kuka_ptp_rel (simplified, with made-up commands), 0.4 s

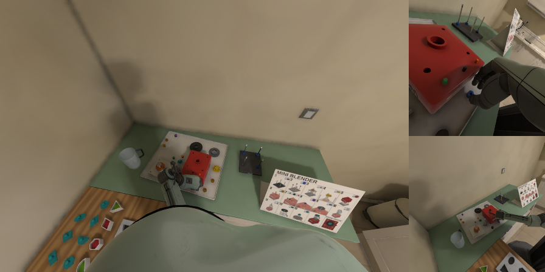R joints 1 -1 98 -37 -107 111, 435 -138 60, 9 -5 -99, -48 -88 0, 26, tips 19 34 149, 31 78 149, 8 79 150, -13 48 80. Torso joints 826. Base. Head -29 49. Camera 98 -37 953, 57 -31 -76, -48 -88 0

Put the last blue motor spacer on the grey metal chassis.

PTP_REL {A1 0.11, A2 0.01, A3 -4.38, A4 0.68, A5 3.58, A6 2.61}
GRIP(25.6)
